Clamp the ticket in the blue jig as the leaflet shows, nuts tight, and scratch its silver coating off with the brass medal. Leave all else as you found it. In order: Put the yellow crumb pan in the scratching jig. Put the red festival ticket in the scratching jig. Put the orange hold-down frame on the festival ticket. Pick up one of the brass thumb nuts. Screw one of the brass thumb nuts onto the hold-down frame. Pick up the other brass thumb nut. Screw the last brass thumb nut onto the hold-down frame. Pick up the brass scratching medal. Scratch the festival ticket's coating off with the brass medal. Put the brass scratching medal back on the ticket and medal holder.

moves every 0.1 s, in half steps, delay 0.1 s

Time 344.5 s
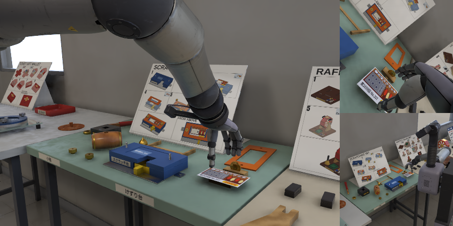C511 R530558421503600504564495577072t512497604i517582605m503582606r490583602e490481339

R502538502500500502500
R502552502
R502556500
R500548500
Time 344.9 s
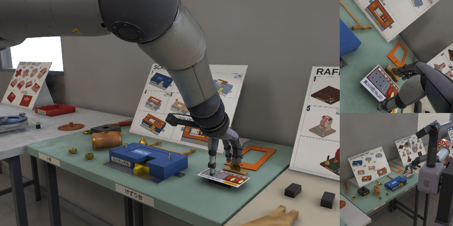C511 R530563421503600504564495577072t512497604i517582605m503582606r490583602e491482341

R498538500
R498522502
hold
hold
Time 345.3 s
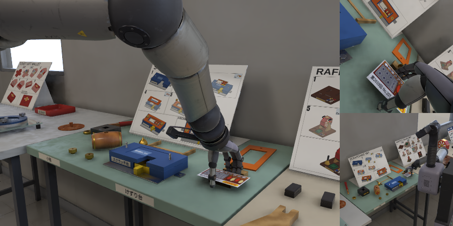C511 R530571421502600504564496577072t512497604i517582605m503582606r490583602e493484345

hold
R498498500t500505500i500496500m500497500r500497500
Rt500506500m500496500r500496500
Rt500506500i500496500m500496500r500496500
Ri500496500m500496500r500496500
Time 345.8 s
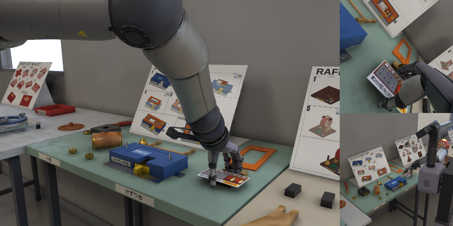C511 R530571421502600504564496577066t513501604i517579606m503580606r490580602e493484345

Rt500502500i500499500m500500499r500496500
Rt500504500i500499500m500500499r500494500
Ri500499500
Rm500499500r500499500
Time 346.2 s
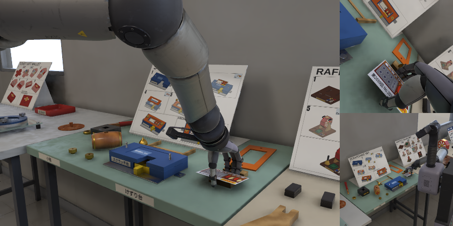C511 R530571421502600504564496577059t513505604i517576605m503577605r490574602e493484345

Rt500503500i500498500m500498500r500497500
hold
hold
Rr500501500
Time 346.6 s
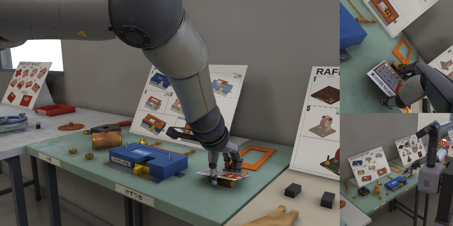C511 R530571421502600504564496577056t513507604i517575605m503576605r490572602e493484345

Rr500501500
Rt500501500
hold
R498488500
R498468500i500499500
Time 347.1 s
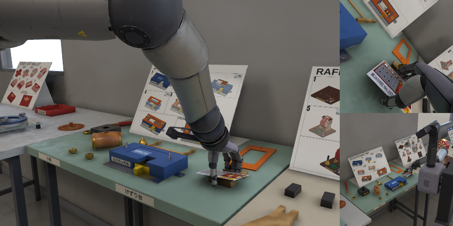C511 R530571421502600504564496577056t513507604i517575605m503576605r490573602e493484345

R496440502
R493418505498500500500
R476414516496500498500
R452428531494498497500
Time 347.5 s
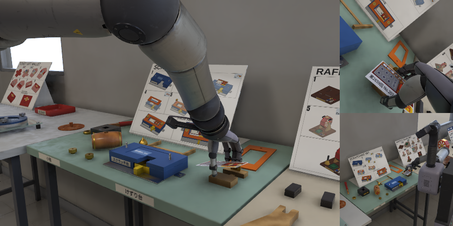C511 R530563421503600504564496577056t513507604i517575605m503576605r490573602e491482341

R431452547494498495500
R418476556494498495500
R409490561492498495500
R407498560492496495500
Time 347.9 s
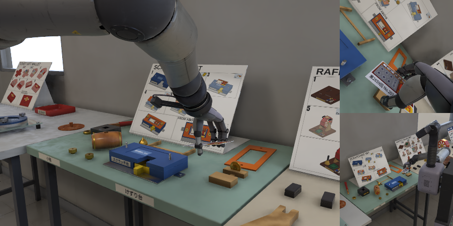C511 R522554426504600501563497577056t513507604i517575605m503576605r490573602e491482340

R407498560492496495500
R407498560492496495500
R405498560493496493500
R405500560493496493500e515522582
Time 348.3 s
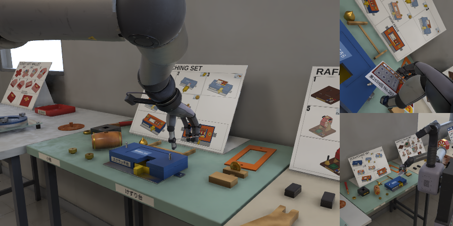C511 R505553437508600496562498579056t513507604i517575605m503576605r490573602e495484350

R409500559492496495500e511528584
R414500555494498495500e507530583
R429508547494498497500e504522575
R446524532496498498500
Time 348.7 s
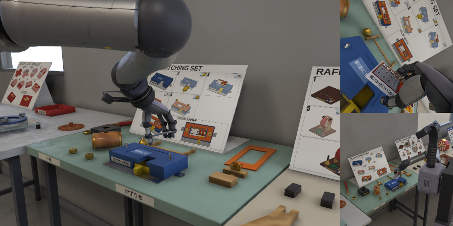C511 R490553447511599492560500580056t513507604i517575605m503576605r490573602e497488364

R470534519
R485536508498498498500
R494528503
hold
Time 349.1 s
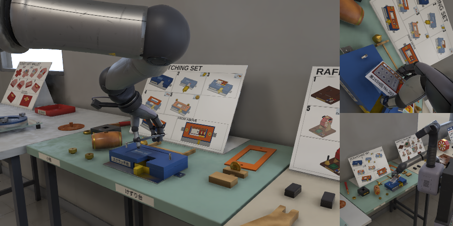C511 R483558451513599490559500581056t513507604i517575605m503576605r490573602e497491372

hold
hold
hold
R498504498502508502500
R496508496506514505500
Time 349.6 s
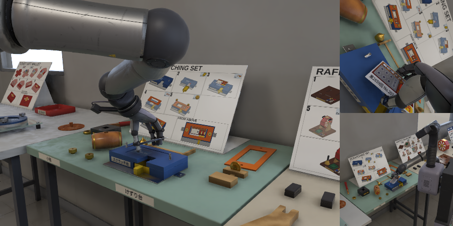C511 R483560452513599490559500581056t513507604i517575605m503576605r490573602e497491373

R497512494
R496512496504508502500
R498508500
R496504504
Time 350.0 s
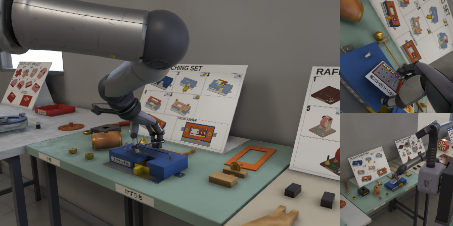C511 R483562451510599492564500577056t513507604i517575605m503576605r490573602e497492373

R495502506
R496500504
hold
R498498502
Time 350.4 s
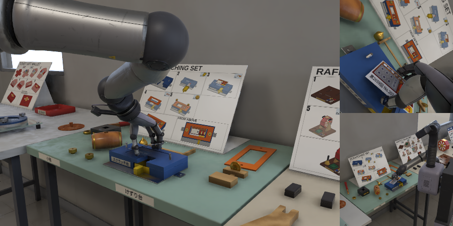C511 R482563451510599492564500576056t513507604i517575605m503576605r490573602e497492374

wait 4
Rt501500500i500499500
Rt500498500i500502500m500502500r500502500
Rt500497500i500503500m500503500r500503500
Rm500501500
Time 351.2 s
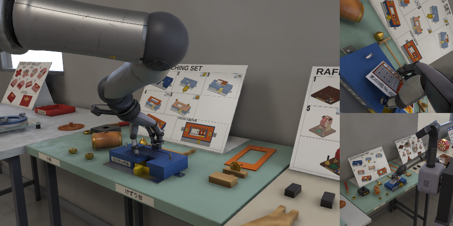C511 R482563452510599492564500576058t513506604i517576605m503576605r490574602e497492374

Rt500496500i500501500r500502500
Rt500497500i500499500
Rt500498500r500501500
hold
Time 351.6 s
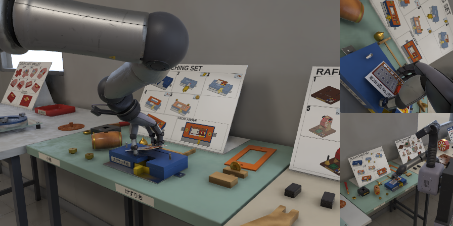C511 R482563452510599492564500576062t513502604i517577605m503577605r490576602e497492374

hold
Rt500496500i500503500m500503500r500504500
hold
Rt500497500
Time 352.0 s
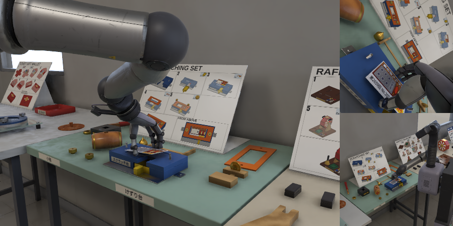C511 R482563452510599492564500576066t513500604i517578605m503578605r490578602e497492374

hold
R498496498
R503482494504500504500
R509464489507500509500
R514450485509500511500
